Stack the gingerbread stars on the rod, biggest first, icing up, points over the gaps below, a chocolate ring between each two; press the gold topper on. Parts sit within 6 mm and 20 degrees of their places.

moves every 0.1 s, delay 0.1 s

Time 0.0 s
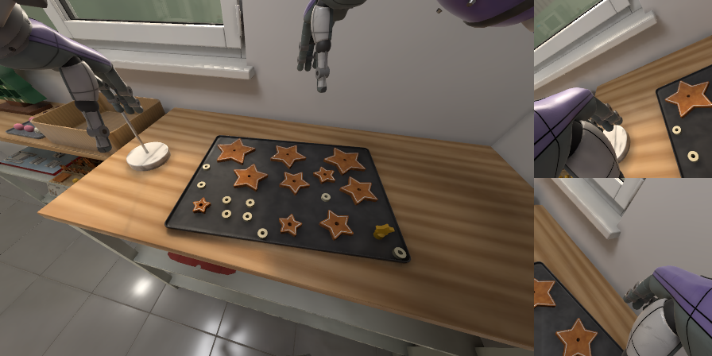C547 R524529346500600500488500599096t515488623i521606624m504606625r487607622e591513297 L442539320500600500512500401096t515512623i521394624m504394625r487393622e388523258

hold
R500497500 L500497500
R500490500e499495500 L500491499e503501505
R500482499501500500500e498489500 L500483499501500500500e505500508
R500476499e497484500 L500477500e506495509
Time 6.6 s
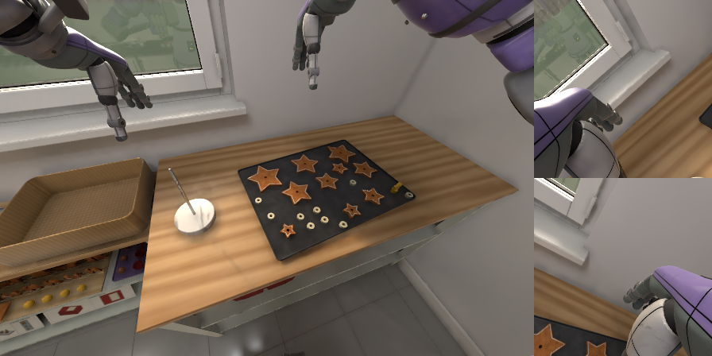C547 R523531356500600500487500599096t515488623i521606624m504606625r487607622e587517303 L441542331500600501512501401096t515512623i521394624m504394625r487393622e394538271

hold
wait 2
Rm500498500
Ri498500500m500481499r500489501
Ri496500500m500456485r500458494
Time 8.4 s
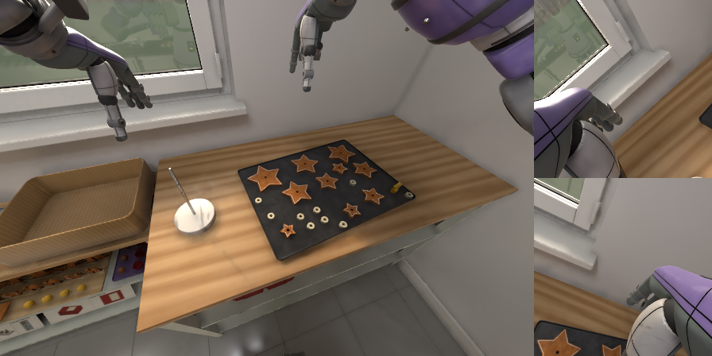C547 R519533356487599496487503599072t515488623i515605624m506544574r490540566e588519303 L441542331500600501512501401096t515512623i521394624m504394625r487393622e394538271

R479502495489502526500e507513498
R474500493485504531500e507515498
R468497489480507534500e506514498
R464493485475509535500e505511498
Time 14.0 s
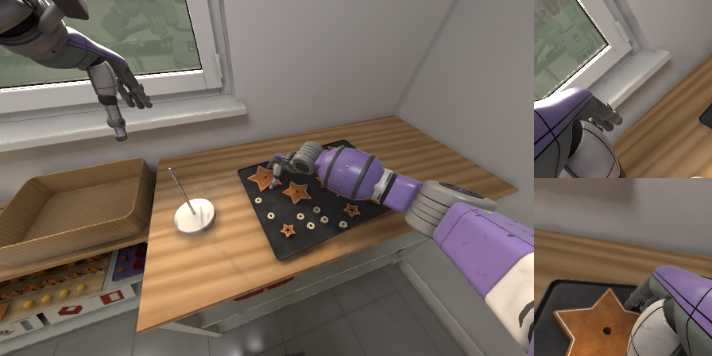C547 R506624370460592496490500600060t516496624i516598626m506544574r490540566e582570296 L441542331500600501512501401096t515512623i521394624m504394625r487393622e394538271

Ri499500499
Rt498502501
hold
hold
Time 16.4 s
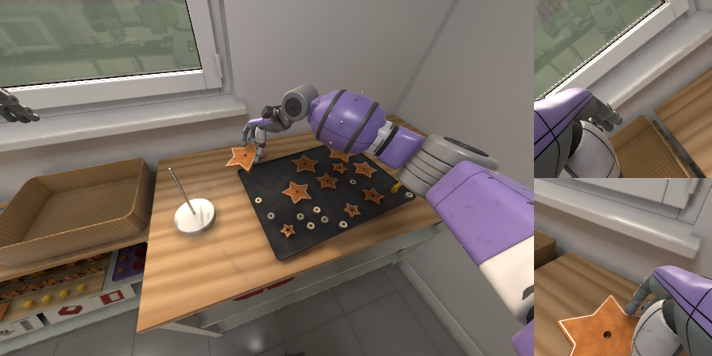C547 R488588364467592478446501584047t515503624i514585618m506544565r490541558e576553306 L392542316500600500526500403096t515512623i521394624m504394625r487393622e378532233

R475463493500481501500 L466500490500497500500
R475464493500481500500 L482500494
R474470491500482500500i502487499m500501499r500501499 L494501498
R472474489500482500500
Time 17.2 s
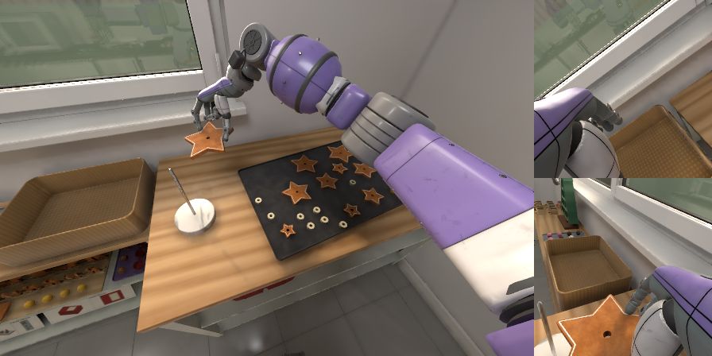C547 R465566354483591463410501543047t515503624i515586618m507545562r490543556e548540313 L380542313500600500529500404096t515512623i521394624m504394625r487393622e377529224

hold
hold
hold
R500500500
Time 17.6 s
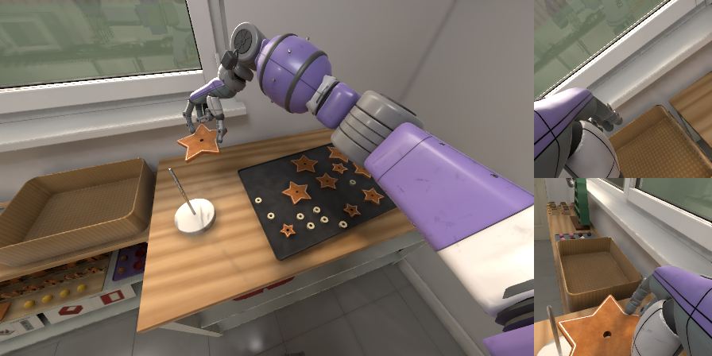C547 R463566353485591462408500539047t515503624i515586618m507545562r490543556e544539313 L380542313500600500529500404096t515512623i521394624m504394625r487393622e377529224

hold
R496500494498500501500
R488501483496499504500
R481501474494499506500
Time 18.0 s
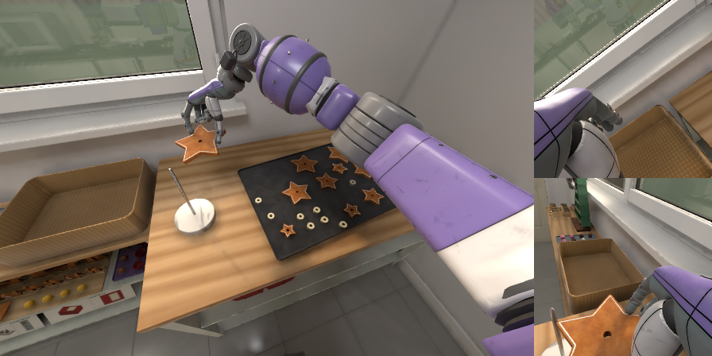C547 R461566351483590461408500539047t515503624i515586618m507545562r490543556e544540313 L380542313500600500529500404096t515512623i521394624m504394625r487393622e377529224

R478501469492499506500e503513499 L500500500
R479500470492499506500e500511499
R481500474493499504500
R484500478494499503500
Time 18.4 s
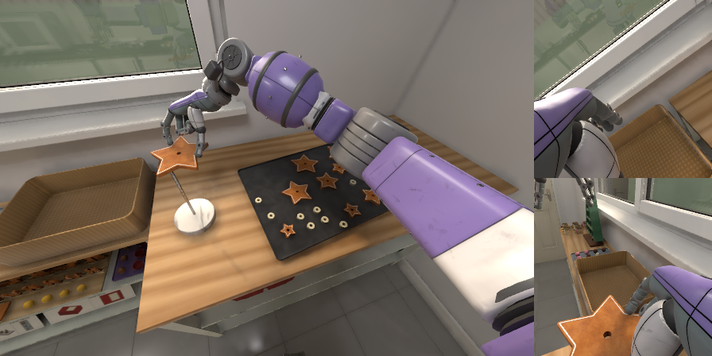C547 R452565338477584451407496538047t515503624i515586618m507545562r490543556e545545312 L380542313500600500529500404096t515512623i521394624m504394625r487393622e377529224

R491504487496500502500
R496505494498500501500t500514500
R499507499
R500507500
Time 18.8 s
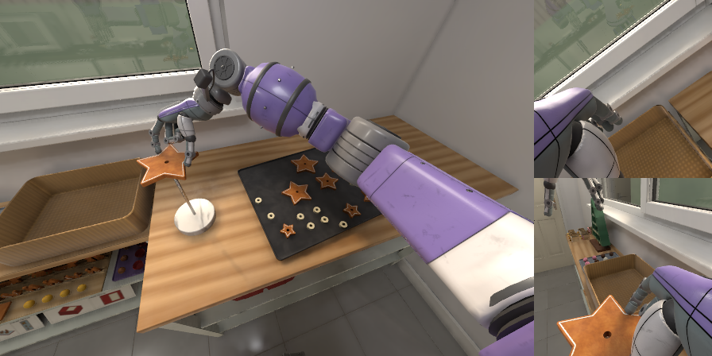C547 R448567332475581447407496537047t515503624i515586618m507545562r490543556e543548311 L380542313500600500529500404096t515512623i521394624m504394625r487393622e377529224

R500507500
R500508500
R500509500
R500508500
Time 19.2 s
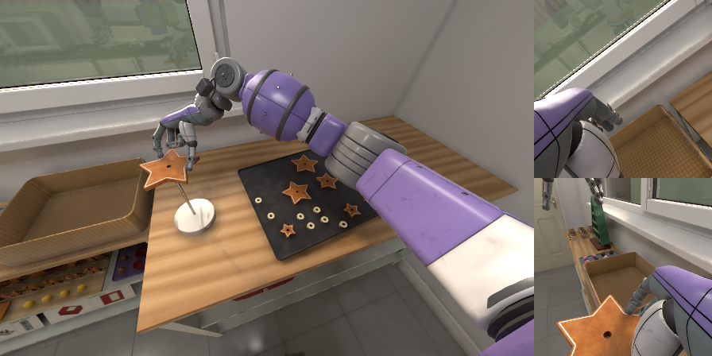C547 R448571332475581447407496537047t514503624i515586618m507545562r490543555e543550311 L380542313500600500529500404096t515512623i521394624m504394625r487393622e377529224

R500508501
R500506501
R501503500
hold
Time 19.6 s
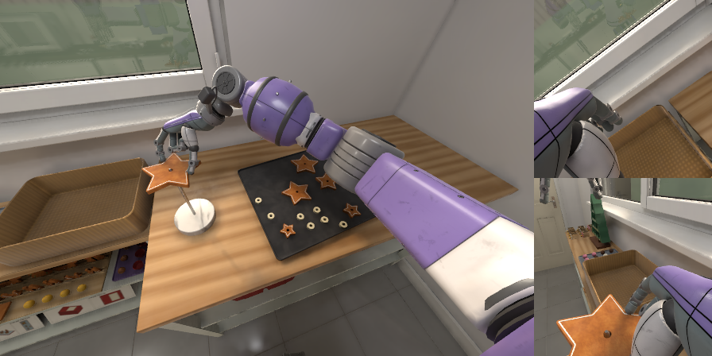C547 R448574333475581447407496537047t515503624i515586618m507545562r490543556e543552310 L380542313500600500529500404096t515512623i521394624m504394625r487393622e377529224

hold
R500500500
hold
R500505500
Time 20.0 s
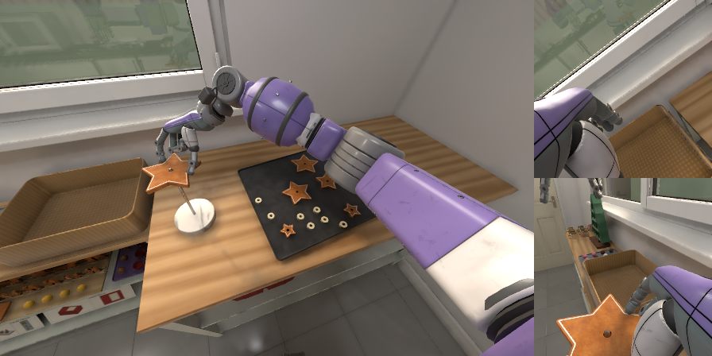C547 R448574332475581447407496537047t515504624i515586619m507545562r490543556e543552310 L380542313500600500529500404096t515512623i521394624m504394625r487393622e377529224

R500515500
R500526500
R500535500
R501541500
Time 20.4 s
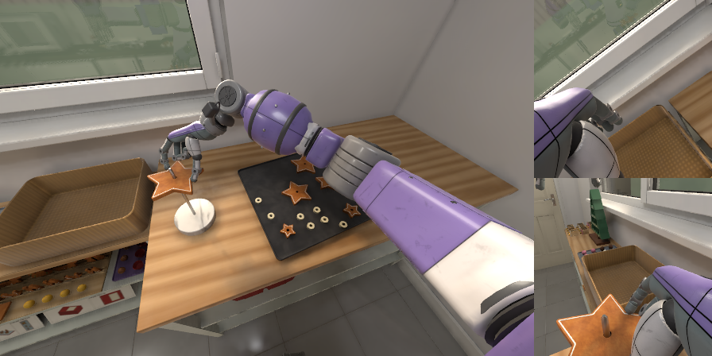C547 R448582332475581447407496537047t515504624i515586619m507545562r490543555e543556309 L380542313500600500529500404096t515512623i521394624m504394625r487393622e377529224

R500542500e498517493
R500543500e497516493
R501541500e495516492
R501541500
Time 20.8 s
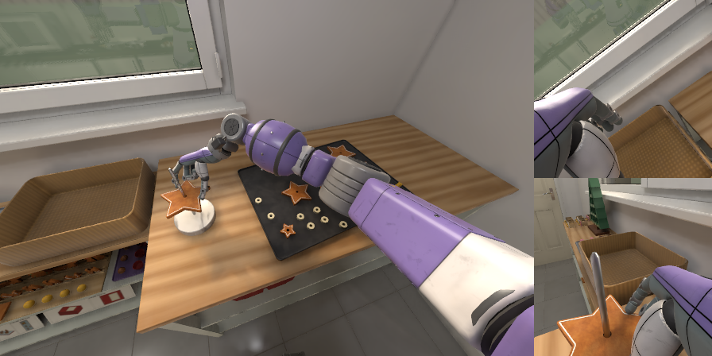C547 R448601332475581447407496537046t515504624i515586619m507545562r490543556e542563306 L380542313500600500529500404096t515512623i521394624m504394625r487393622e377529224

R500541500
R500535500
R500522500
R500512500t500506500i500493499
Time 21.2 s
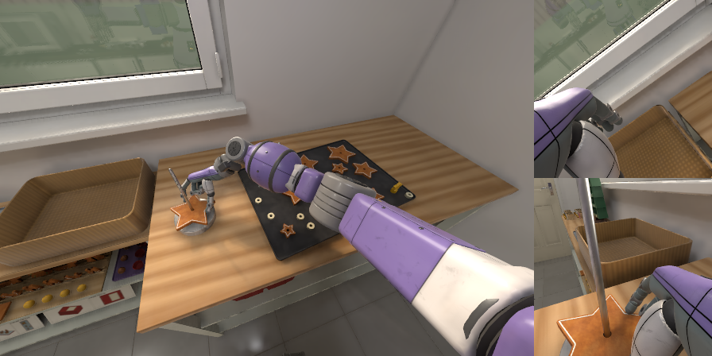C547 R448617332475581446407496537046t515504624i515586619m507545562r490543555e538570302 L380542313500600500529500404096t515512623i521394624m504394625r487393622e377529224

Rt501500500i500501500
Rt501499501i500501502
Rt501498501i500502504
Rt501498501i500502505
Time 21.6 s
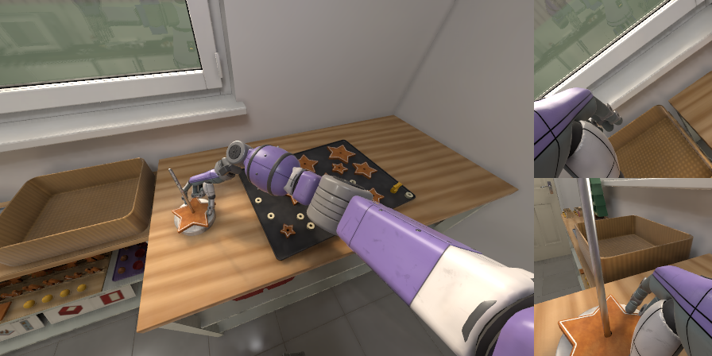C547 R448619332475581447407496537048t515503625i515587620m507545562r490543555e536571301 L380542313500600500529500404096t515512623i521394624m504394625r487393622e377529224

Rt499497500i500503505
Rt499494499i500510503m500499504r500498504
Rt499496499i500510501m500499506r500499505
Ri500507500m500501507r500500506
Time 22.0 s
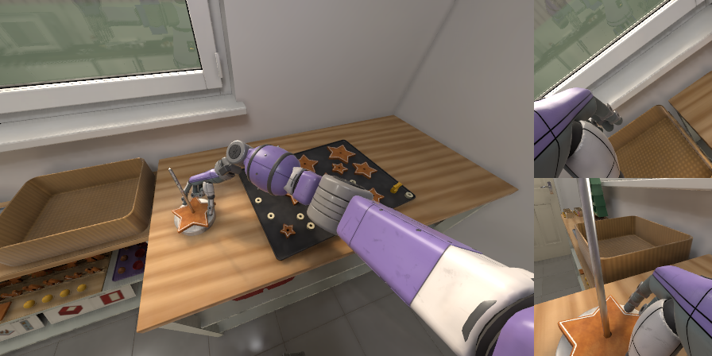C547 R448619332475581447407496537056t515498625i515595625m507544564r490542557e536571301 L380542313500600500529500404096t515512623i521394624m504394625r487393622e377529224

R501497501i500501500m500500506r500499506
R502487506500500499500i500498500m500500506r500499505
R506479513499500498500r500498504
R515481524499501497500
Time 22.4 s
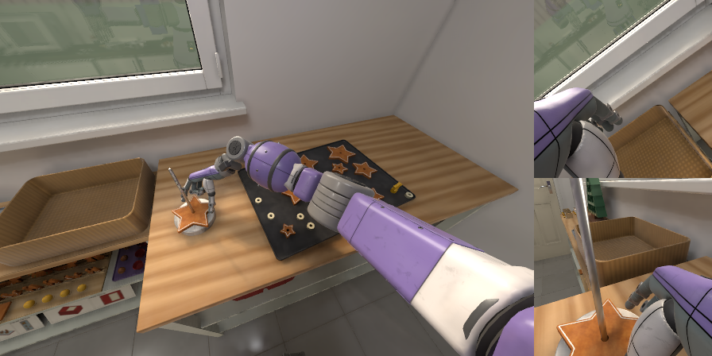C547 R449615334476581447407497537059t515497624i515598625m507544572r490541564e537570302 L380542313500600500529500404096t515512623i521394624m504394625r487393622e377529224

R524487530500503497500t500503500i500496500
R529493516502506497500t500507499i500491497
R532496499503508498500t500510494i500487489e553508502
R535498489503509498500t500512487i500486484e562509497
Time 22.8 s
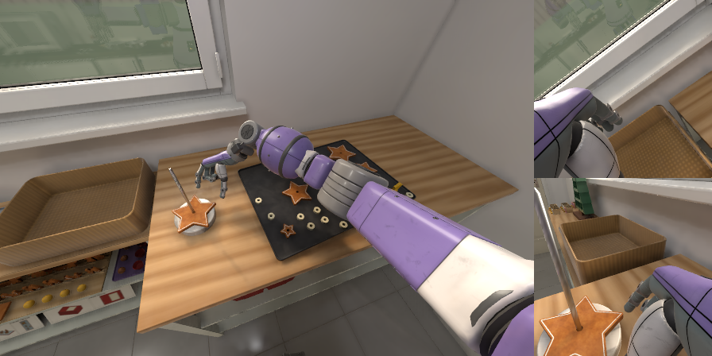C547 R460610343476583449410501543050t515502624i515590624m507544574r490540566e542565305 L380542313500600500529500404096t515512623i521394624m504394625r487393622e377529224

R540501484504512498500t501512484i501489486e566508491
R544505483504513497500t501510487i501490492
R546507490504513497500t501511493i501495497
R546511499504513497500t500503498i500499499
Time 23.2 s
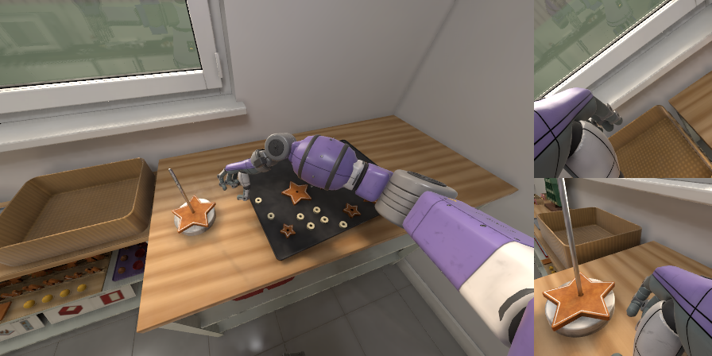C547 R478611337471587460419501559028t516516608i516575608m507544574r490540566e570568302 L380542313500600500529500404096t515512623i521394624m504394625r487393622e377529224

R545514509504513497500t500501499i500499500
R540514515503512497500t500502499i500497500
R537514517503511496500
R527510513502508497500t500501500i500499500
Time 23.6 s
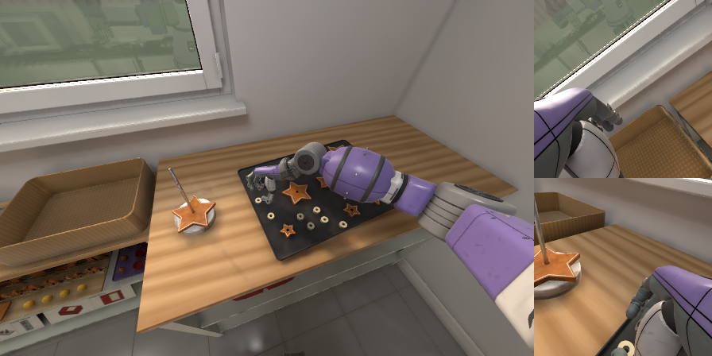C547 R497617342468590471433500574022t516520606i517572608m507544574r490540566e587569294 L380542313500600500529500404096t515512623i521394624m504394625r487393622e377529224

R513506507t500502500i500497499m500500499r500500499
R504502502t501500500i500499500m500500501r500500501
Rt501503499i501497499m500499500r500500499
Rt501501500i500501500m500500501r500500501
R496502499
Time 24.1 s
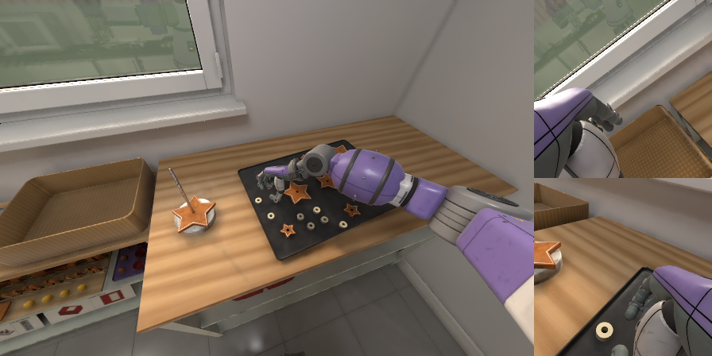C547 R502619345469591474437501577019t517522606i517570607m507544574r490540566e591569292 L380542313500600500529500404096t515512623i521394624m504394625r487393622e377529224

R486507497t500500501e492502504
R481511496i500500501
R486513496
R492514497
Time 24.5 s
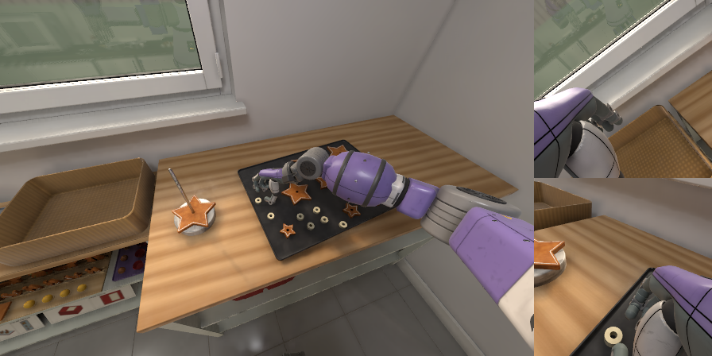C547 R497622344469591474436500577019t517523606i517571607m507544574r490540566e587570293 L380542313500600500529500404096t515512623i521394624m504394625r487393622e377529224

R496514498
R498512499t500505500i500496500
R500507500i500495500
Ri500495500
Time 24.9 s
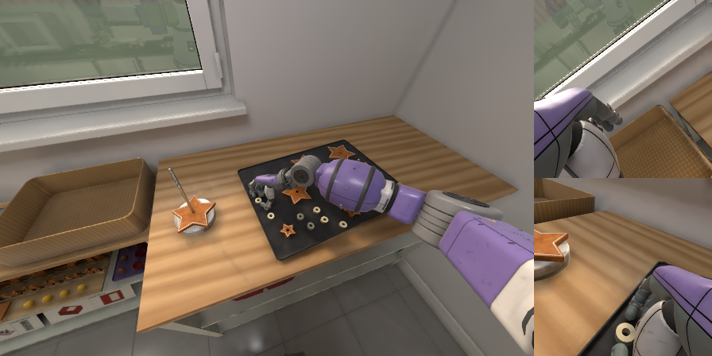C547 R495628343469591474436501577017t517524607i517570608m507544574r490540566e585573293 L380542313500600500529500404096t515512623i521394624m504394625r487393622e377529224

R501502500i501495500
Ri501495500
Rt500502500i501495500
Rt500503500i501495500
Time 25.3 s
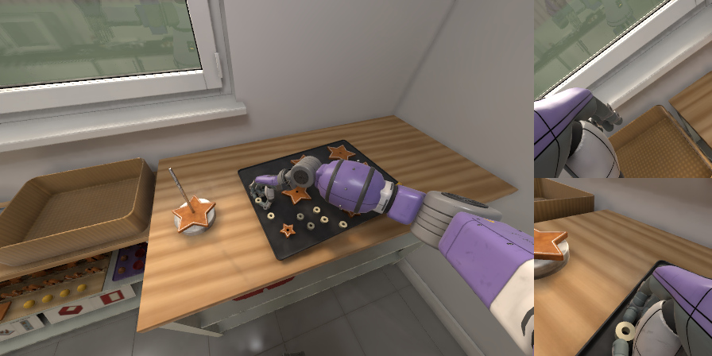C547 R495628343469591474437500577010t518528606i518563608m507544574r490540566e585573293 L380542313500600500529500404096t515512623i521394624m504394625r487393622e377529224

R500498500t500501499i500499499r500500499
R500489499t500503498i500497498m500500498r500501498
R497477499m500500497r500500497
R492467498t500501499i500498499r500500497
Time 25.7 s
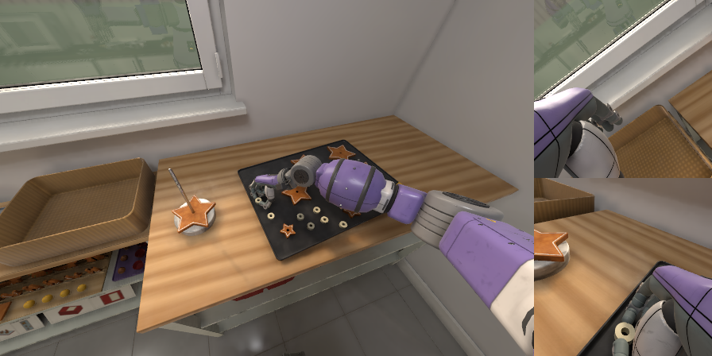C547 R495626343469591474437501577009t518529606i518562608m507544574r490540566e585572293 L380542313500600500529500404096t515512623i521394624m504394625r487393622e377529224

R486462496t500501500i501496499m500500497r500500497
R479458494500499500500t500502500m500500497r500500497
R475458493500498500500m500500497e489485515
R473458492m500500497r500501498e486483516
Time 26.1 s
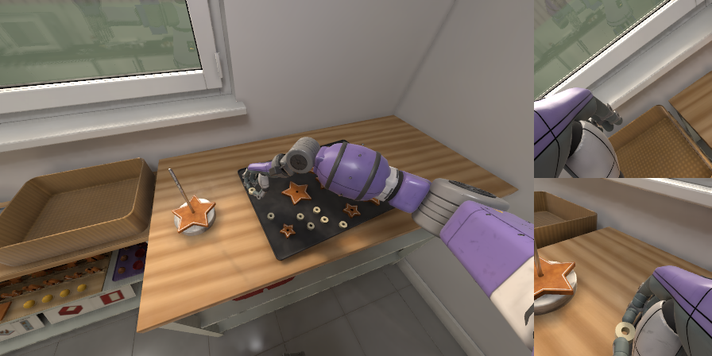C547 R489610341469591474436500577008t518530606i518562608m507544570r490540562e584567296 L380542313500600500529500404096t515512623i521394624m504394625r487393622e377529224

R473459492500498500500m500500497r500501498
R474459492t500503498i501495497m500500497r500501498
R474460492500499500500t499501499i500496498r500501498
R472459492500498500500r500501499
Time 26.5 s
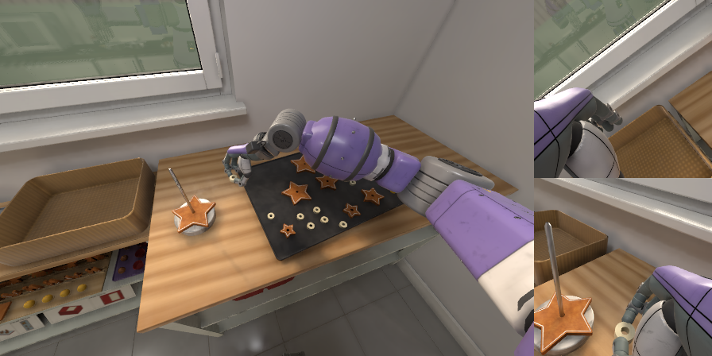C547 R478592337470591473434500575008t518530607i518562608m507544567r490541559e577560303 L380542313500600500529500404096t515512623i521394624m504394625r487393622e377529224

R470462492
R467468490500499500500t500501499m500500501r500500501
R463475489500499501500e468484511
R463486490500498501500
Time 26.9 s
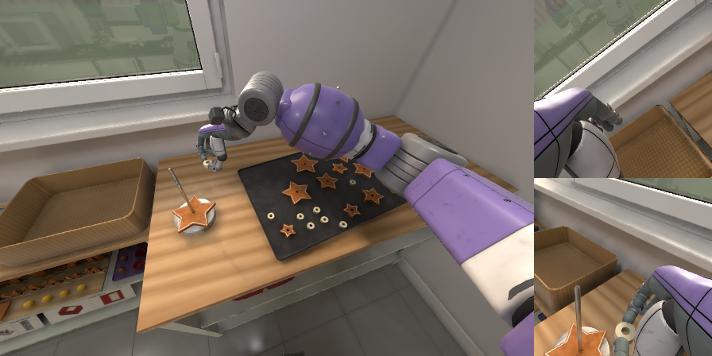C547 R464576333470592473433500574008t518530607i518562608m507544566r490542558e565553309 L380542313500600500529500404096t515512623i521394624m504394625r487393622e377529224

R470494492
R484497495
hold
hold
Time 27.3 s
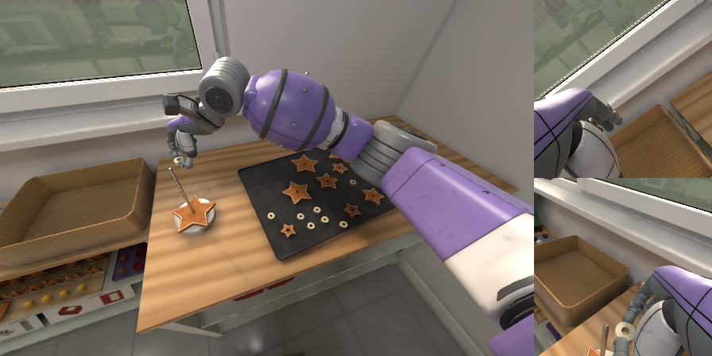C547 R452571330470591472431500573008t518530606i518562608m507544566r490542559e554550311 L380542313500600500529500404096t515512623i521394624m504394625r487393622e377529224

hold
hold
R489501497
R479501493
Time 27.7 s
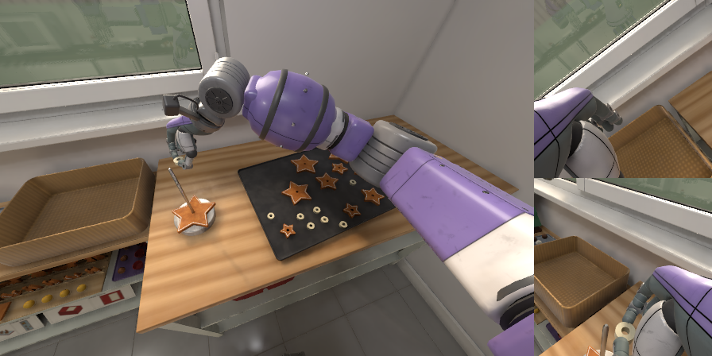C547 R452571330470591472432500573008t518530606i518562608m507544566r490542559e554550311 L380542313500600500529500404096t515512623i521394624m504394625r487393622e377529224

R483503494
R492505498
R498508500
R500509500
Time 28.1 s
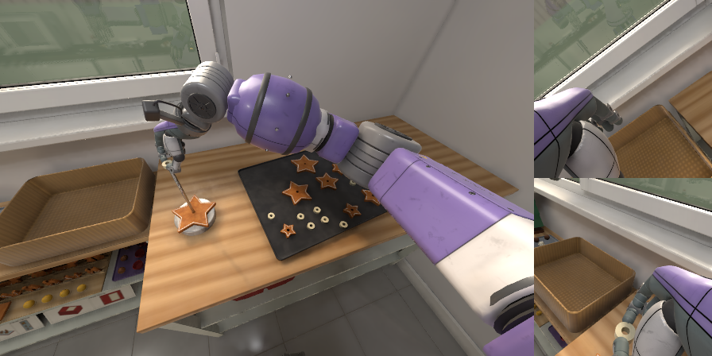C547 R445572328470591472431500573008t518530606i518562608m507544567r490542559e549550311 L380542313500600500529500404096t515512623i521394624m504394625r487393622e377529224

R500514500
R500520500
R500530500
R500540500
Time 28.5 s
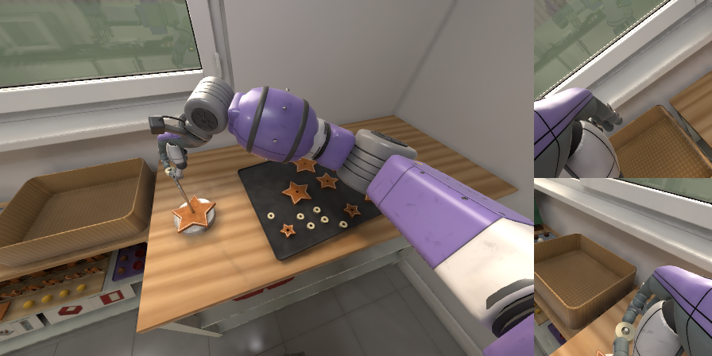C547 R445579328470591472431500573008t518530607i518562608m507544566r490542559e549554310 L380542313500600500529500404096t515512623i521394624m504394625r487393622e377529224

R500544500e503519493
R500543500
R500543500
R500545500
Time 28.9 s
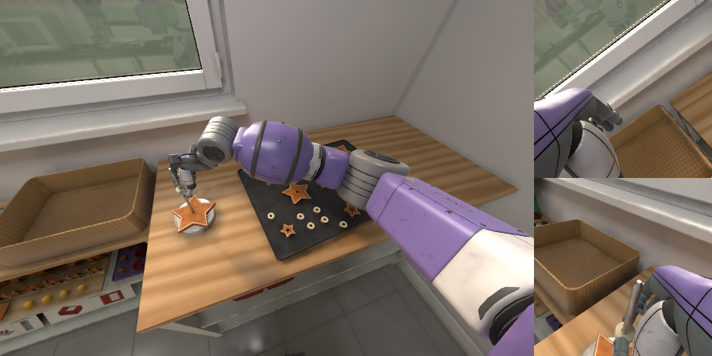C547 R445597328470591472431500573008t518530607i518562608m507544567r490542559e550562307 L380542313500600500529500404096t515512623i521394624m504394625r487393622e377529224

R500542500
R501541500
R500530500
R500520500i500497499
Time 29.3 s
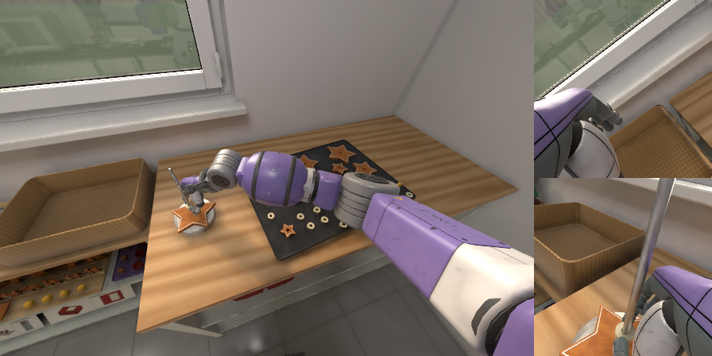C547 R445616328470591472431500573008t518530607i518562608m507544567r490542559e549571303 L380542313500600500529500404096t515512623i521394624m504394625r487393622e377529224

R500508500t500501500i500499500
Rt500499500i500501500
R500499500t500498500
Rt500497500i500502500
